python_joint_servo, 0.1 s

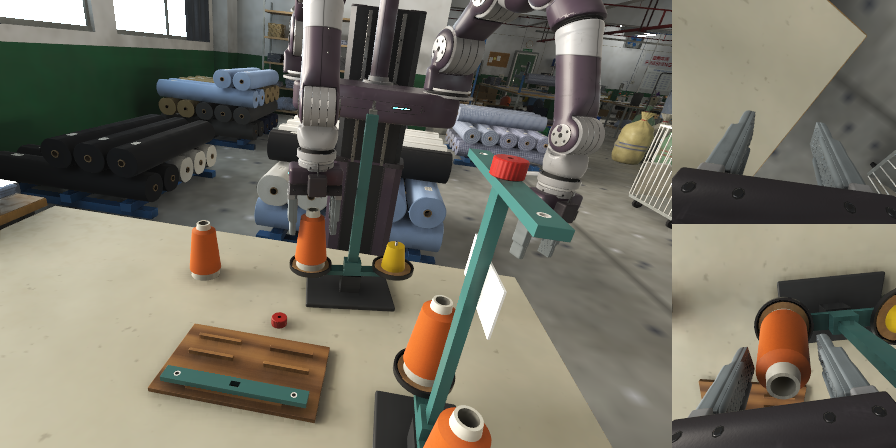R joints -14 48 29 76 4 26 -5, 480 -76 150, -1 3 -100, -27 96 3, 68. L joints 24 45 31 82 1 22 -1, 435 356 150, 0 -1 -100, -40 92 -1, 60. Torso joints 832. Base. Camera 1124 21 460, -91 -7 -42, -13 99 10
right.servo_j([-0.247, 0.841, 0.511, 1.331, 0.069, 0.454, -0.093])
right.gripper.move(0.068)
left.servo_j([0.423, 0.787, 0.538, 1.432, 0.018, 0.387, -0.026])
left.gripper.move(0.060)
torso.move(0.832)
base.move(0.000, 0.000, 0.000)

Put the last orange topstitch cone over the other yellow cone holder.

right.servo_j([-0.247, 0.835, 0.511, 1.336, 0.069, 0.456, -0.093])
